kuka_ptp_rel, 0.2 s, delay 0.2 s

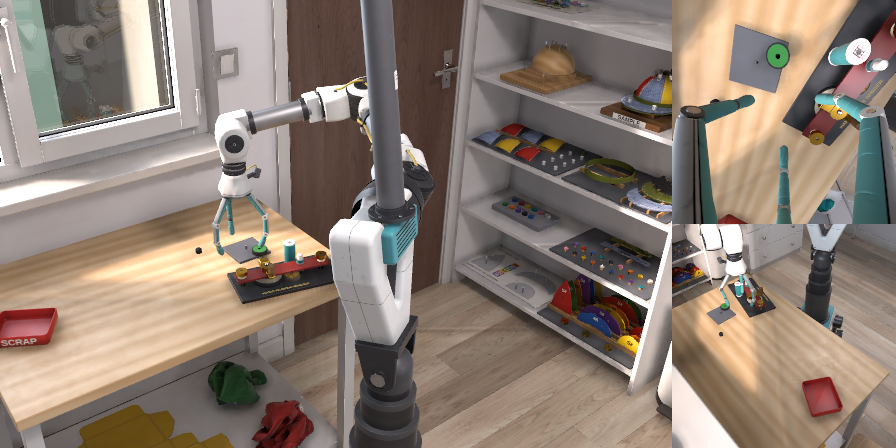R joints 119 58 -118 101 -80 80 82, 527 -269 870, 1 0 -100, -74 67 0, 105, tips 0 -57 200, 52 30 200, -52 30 200. Torso joints 260. Base. Camera -387 1155 1854, 36 -80 -49, -91 -41 1

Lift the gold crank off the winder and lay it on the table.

PTP_REL {A1 -0.65, A2 2.05, A3 0.01, A4 5.24, A5 -2.15, A6 -0.72, A7 3.66}
GRIP(77.5)
SET_index({index_x -2.6, index_y -1.3, index_z 0.0})
SET_middle({middle_x 2.6, middle_y -1.3, middle_z 0.0})
